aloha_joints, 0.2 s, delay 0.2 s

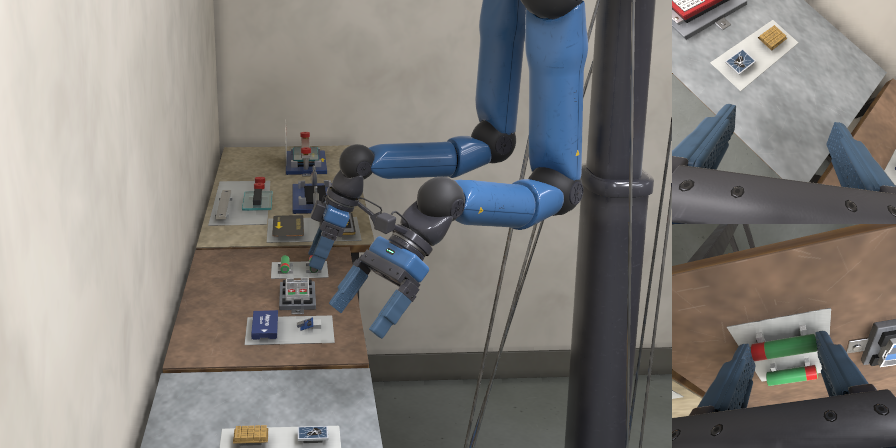R joints -19 -5 99 -8 -72 20, 474 -111 29, 39 -1 -92, 1 100 0, 63. L joints 42 -12 117 10 -62 172, 419 474 136, 60 33 -72, 56 -83 8, 94. Torso joints 802. Base. Camera 510 1962 751, -4 -95 -30, -100 4 -1
[0.732, -0.217, 2.040, 0.177, -1.081, 3.010, 1.00, -0.333, -0.087, 1.721, -0.141, -1.258, 0.356, 0.68, 0.802, 0.000, 0.000, 0.000]

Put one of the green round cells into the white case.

[0.732, -0.217, 2.040, 0.177, -1.081, 3.010, 1.00, -0.333, -0.088, 1.743, -0.140, -1.279, 0.352, 0.57, 0.802, 0.000, 0.000, 0.000]
